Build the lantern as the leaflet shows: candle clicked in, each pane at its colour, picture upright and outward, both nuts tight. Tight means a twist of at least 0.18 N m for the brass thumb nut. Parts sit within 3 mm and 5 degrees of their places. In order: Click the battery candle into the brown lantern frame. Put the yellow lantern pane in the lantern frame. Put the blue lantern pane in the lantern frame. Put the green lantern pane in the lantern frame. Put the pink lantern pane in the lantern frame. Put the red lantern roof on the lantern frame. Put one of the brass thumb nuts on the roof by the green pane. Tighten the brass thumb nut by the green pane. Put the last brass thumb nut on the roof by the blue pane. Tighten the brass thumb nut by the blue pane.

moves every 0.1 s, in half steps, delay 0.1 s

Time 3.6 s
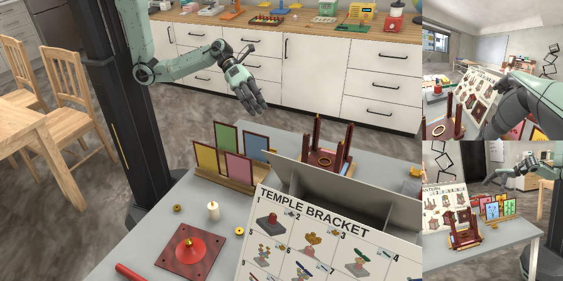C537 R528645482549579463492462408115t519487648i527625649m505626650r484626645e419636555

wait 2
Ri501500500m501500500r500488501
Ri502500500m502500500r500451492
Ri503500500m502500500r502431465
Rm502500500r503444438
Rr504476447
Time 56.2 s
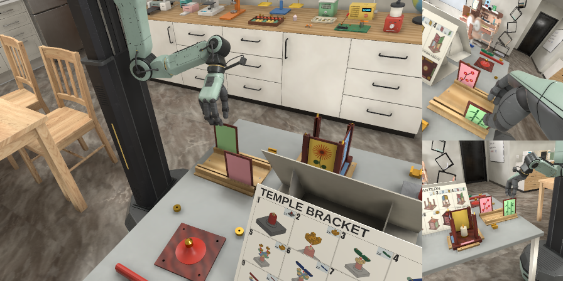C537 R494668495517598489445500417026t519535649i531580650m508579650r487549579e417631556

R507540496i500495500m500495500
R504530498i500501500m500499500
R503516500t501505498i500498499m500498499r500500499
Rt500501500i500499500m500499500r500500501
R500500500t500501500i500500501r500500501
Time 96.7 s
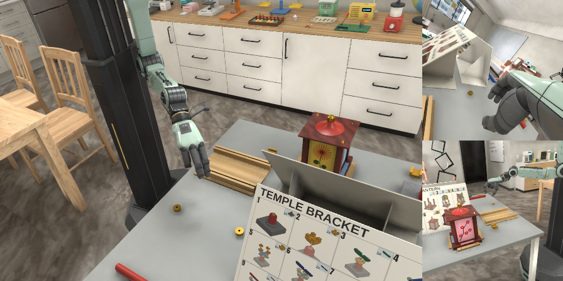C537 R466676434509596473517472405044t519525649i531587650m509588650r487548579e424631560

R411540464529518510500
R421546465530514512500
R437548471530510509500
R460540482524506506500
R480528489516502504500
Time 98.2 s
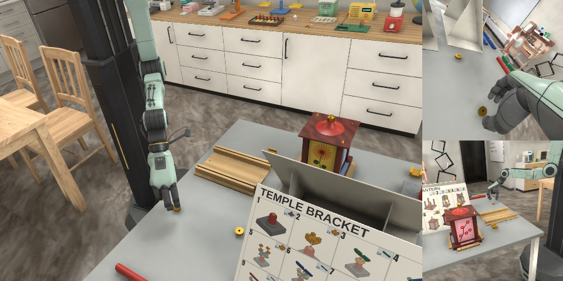C537 R449697428500600501508501400039t519527649i531584650m508586650r487548579e428631542

R501544501t500504500m500495500
R500534500t500503500i500498500m500499500
R500518500t500501500i500499500m500499500
hold
Ri500501500
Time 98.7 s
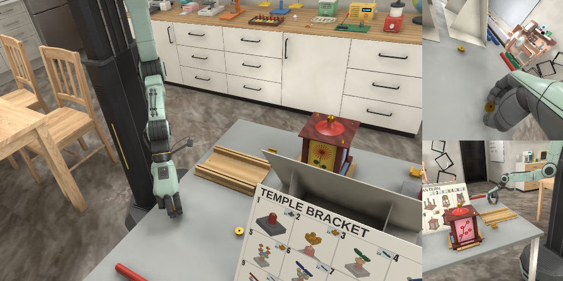C537 R449704428500600500508500400031t520531649i531581650m508582650r487548579e428630541

Rt500501500i500497500m500499500
Rt500505500i500494500m500495500
Ri500494500
Rt500505500i500494500m500495500
Rt500504500i500494500m500495500
Rt500499500i500499499m500495500
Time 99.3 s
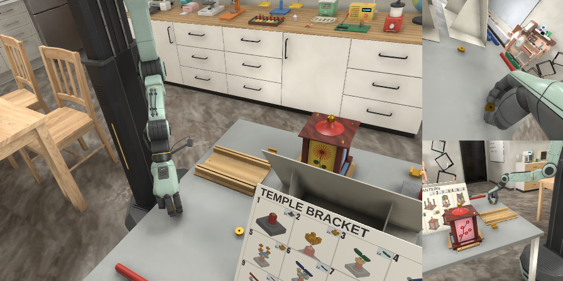C537 R449704428500600500508500400019t519536649i531573651m508575650r487548579e428630541

Rt500501500i499497499m499500500
Rt501507498i499495499m500499499r500500499
Rt501512497i499494499m500498499r500500496
Rt501509498
Rt501509498i499494498m500497499r500500496
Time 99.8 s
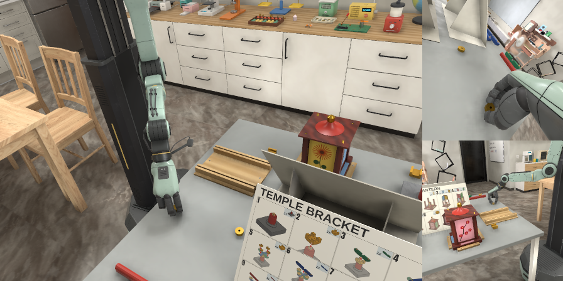C537 R449704428500600500508500400018t519537649i531573651m508574650r487548576e428630541

Rt501509498m500496498r500500497
Rr500500497
Rr500501497
Rt502510498r500501497
R500496500
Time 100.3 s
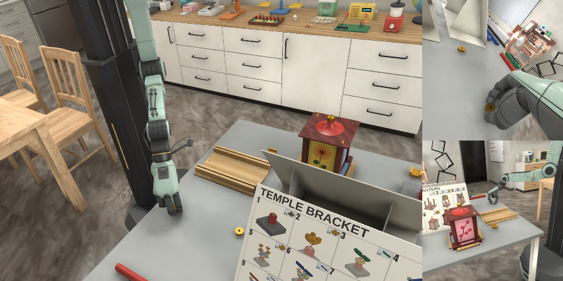C537 R449704428500600500508500400017t519536649i531572650m508574649r487549571e428630541

R500478500r500501497
R501456501499498499500
R507444510499486499500
R515442522500472500500t502510497r500502499
R527446536499466499500t502511497i499493498
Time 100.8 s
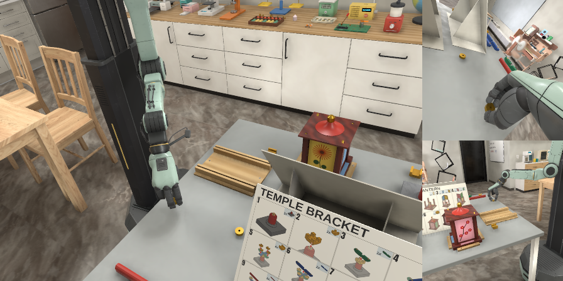C537 R451691431500600499522499402017t519537649i531573650m508574649r487552568e427631544

R536448547499464499500t502513497m499496499
R542448555500464497500t502513496i498492497m499495498
R545448558500462497500
R546446559500462497500
R546444559500464497500t502512497
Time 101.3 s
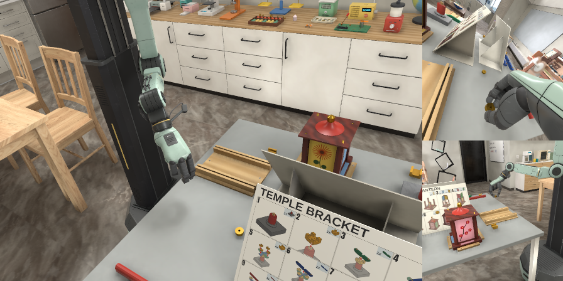C537 R463676446502600497554496416016t519537648i531573650m508573649r487552567e426631554

R543446559500464497500
R545446558500462497500
R545446558500462497500
R543446556501462496500
R542448555501462496500
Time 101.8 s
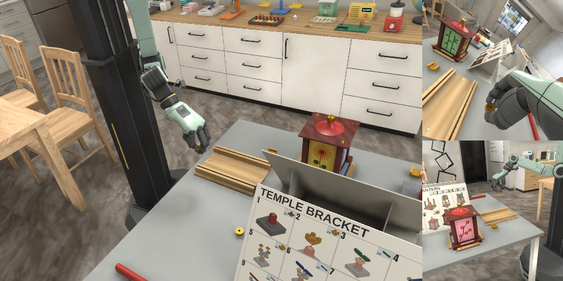C537 R474663461505600497577494437017t519537648i531573650m508573649r487552567e425631558

R543450554501464496500
R540454551501464496500
R536458547503466497500
R528468534503474497500
R519480521503484497500
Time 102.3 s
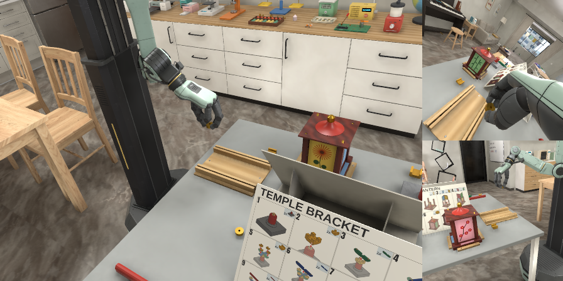C537 R484650474509600499593492464017t519537648i531573650m508573649r487552567e425631556

R509490511503492500500
R504496504503496500500
R501498501501498499500
hold
hold
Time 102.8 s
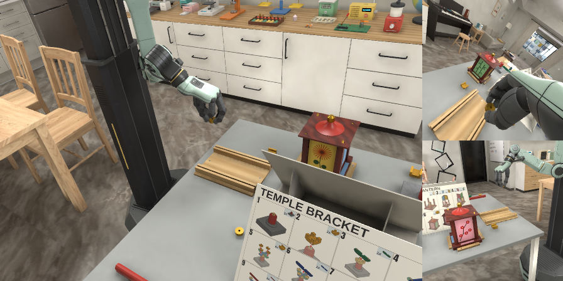C537 R485650475509600500594491467017t519537648i531573650m508573649r487552567e426631554

hold
B500500497
B500500492
B500500486
B500500480
B500500474
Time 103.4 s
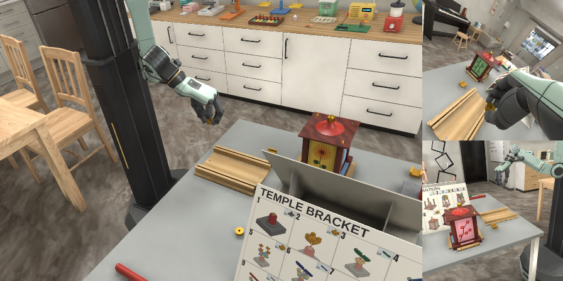C537 R481650471509600499592492462017t519537648i531573650m508573649r487552567e425631554

B500500469
B500500464
R499500499 B500500459
B500500455
B500500451
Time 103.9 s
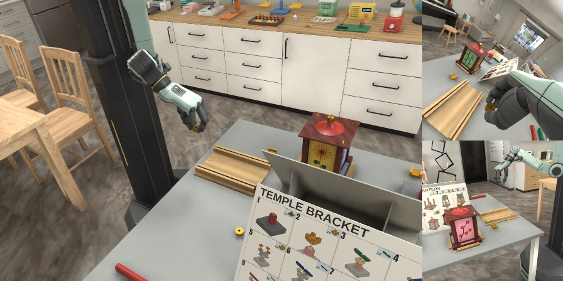C537 R466650461509600498585491449017t519537648i531573650m508573649r487552567e424631551

B500500447
B500500443
B500500440
B500500438
B500500436
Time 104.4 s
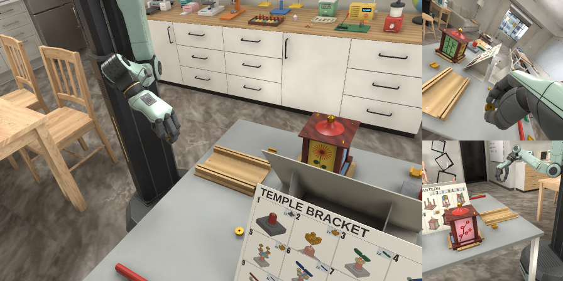C537 R445650451508600496573491432017t519537648i531573650m508573649r487552567e421631548

B500500434
B500500432
B500500431
Rt502513497m500497499 B500500431
B500500432
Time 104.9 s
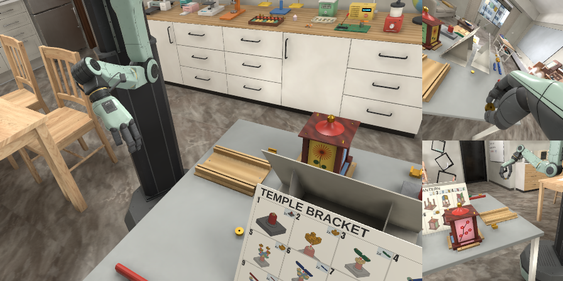C537 R412650446507600494551491414017t519537649i531573650m508573649r487552567e417631545

B500500433
B500500433
B500500434
B500500437
B500500440
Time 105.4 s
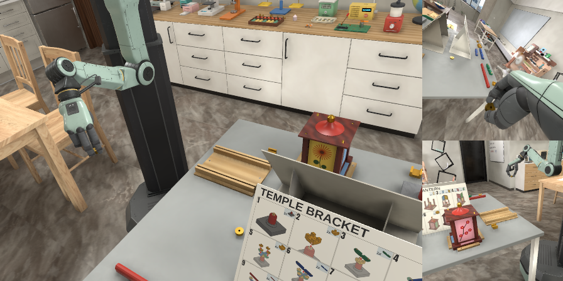C537 R385650448506600493530491405016t519537649i531573650m508573649r487552567e413631543

B500500443
B500500446
B500500450
B500500454
B500500458
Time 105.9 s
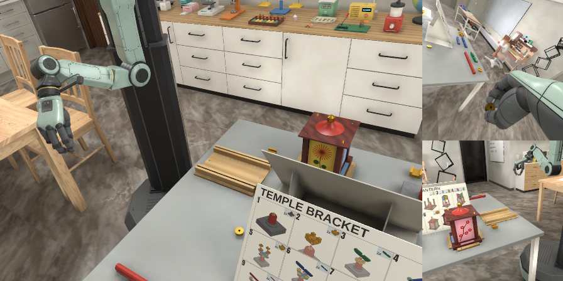C537 R363650455504600492510491401016t519537649i531573650m508573649r487552567e409631542

B500500463
B500500468
B500500474
B500500479
B500500484
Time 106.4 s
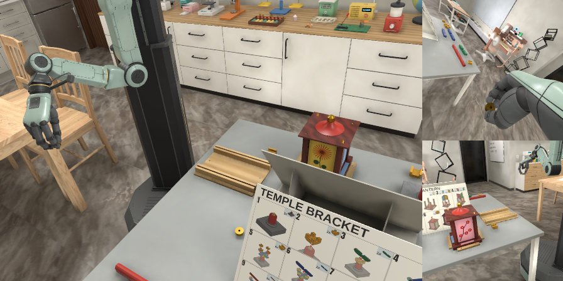C537 R350650461503600491498491400016t519537649i531573650m508573649r487552567e407631542

R501500499 B500500490
hold
B504500504
B512500512
B521500521
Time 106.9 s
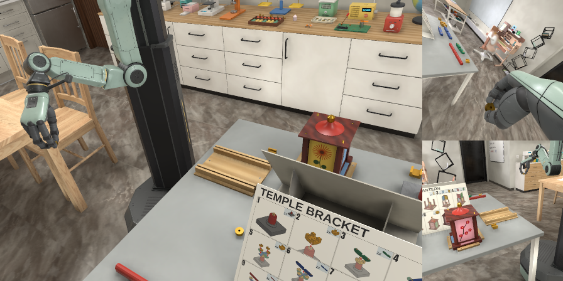C537 R350649459503600491498491400016t519537649i531573650m508573649r487552567e407631540

R501502493 B529501529
B537501537
R503500497 B544502543
B550502549
B554503553
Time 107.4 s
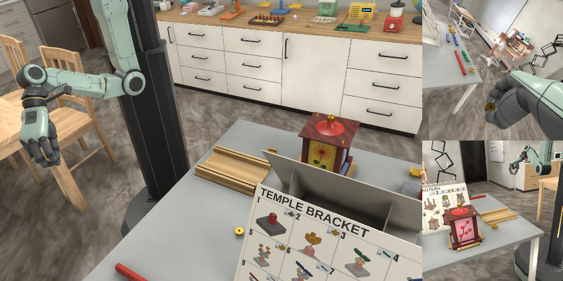C537 R367649426504600492515491402016t519537649i531573650m508573649r487552567e408631519

B558503556
B560503557
B561503558
B559503558
B556503556
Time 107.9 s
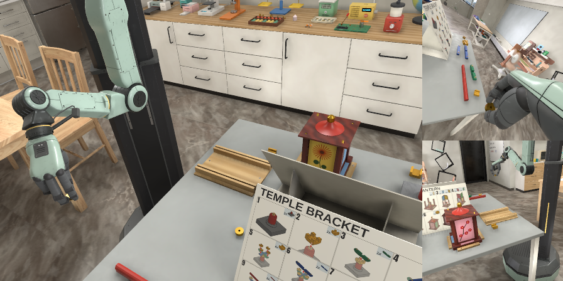C537 R394650390506600493535492407016t519537649i531573650m508573649r487552567e417631487

B553503553
B549503547
B543502540
B535502532
B527501526
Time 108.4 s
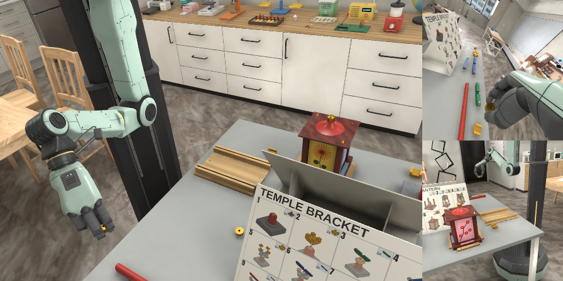C537 R426650364507600495552492415016t519537649i531573650m508573649r487552567e429631465

B519501517
R496498504 B510501509
B503501505
B500501510
R499498501 B499501521
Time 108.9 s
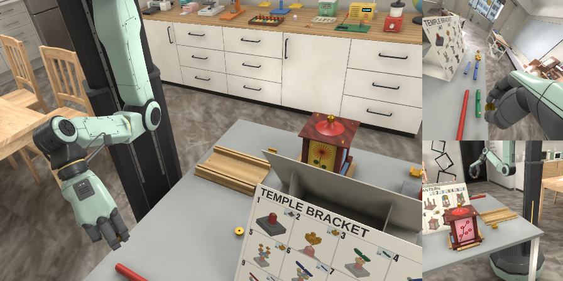C537 R431650361507600495555491417016t519537649i531573650m508573649r487552567e432631460

B499501532
R504500498 B500501541
B500501548
B500501553
B500501558
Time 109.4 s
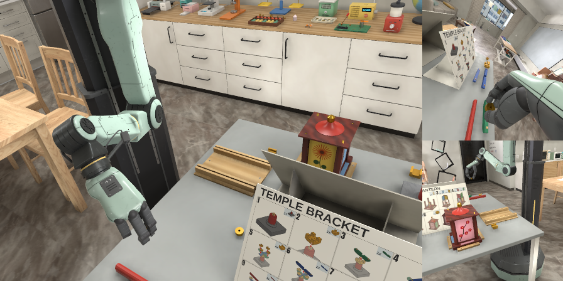C537 R452650364508600496569492428016t519537649i531573650m508573649r487552567e434631462

B500501562
R501500501 B500501563
B499501562
B499501559
B500501556
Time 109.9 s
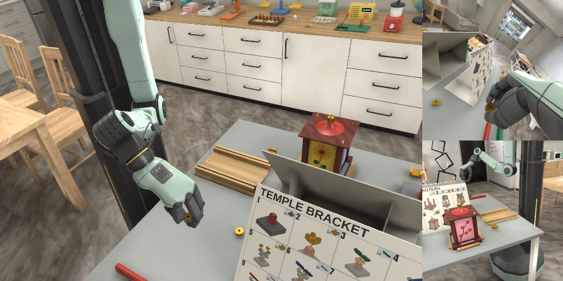C537 R475650373509600498582492444016t519537649i531573650m508573649r487552567e437631465

B500501550
B499501542
B499501534
B499501525
R499498499 B500501515
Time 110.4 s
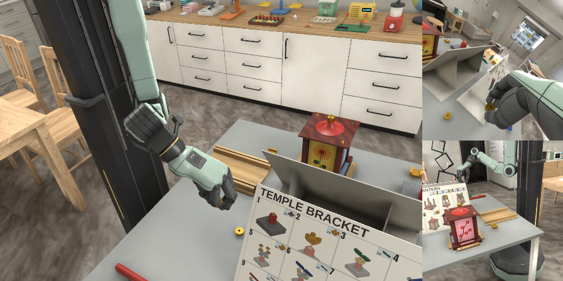C537 R490650383509600499590492457016t519537649i531573650m508573649r487552567e439631468

R497500497
hold
hold
hold
Rt503513496
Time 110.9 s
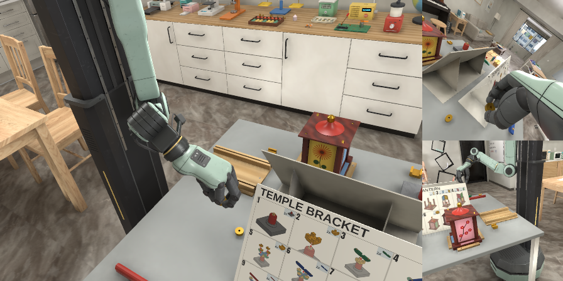C537 R490650383509600499590491458016t519537649i531573650m508573649r487552567e439631468

hold
hold
R500498500 B500500500
R500486500e500486500
R500472500e500470500
